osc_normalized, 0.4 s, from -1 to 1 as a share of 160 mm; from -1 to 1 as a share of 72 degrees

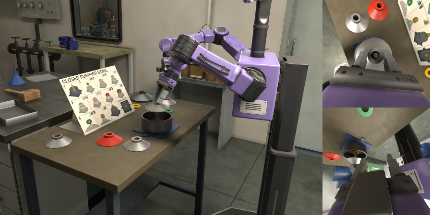R 479 -169 1065, -33 45 -83, -80 -60 0, 62. L 502 73 1011, 38 41 -83, 73 -68 0, 46. Base. Camera 95 1406 1471, 26 -90 -34, -96 -28 2

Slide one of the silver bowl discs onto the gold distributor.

[0.000, 0.000, 0.000, 0.000, 0.000, 0.000, -0.32, -0.003, -0.001, -0.189, 0.000, 0.000, 0.000, 0.47, 0.000, 0.000, 0.000]
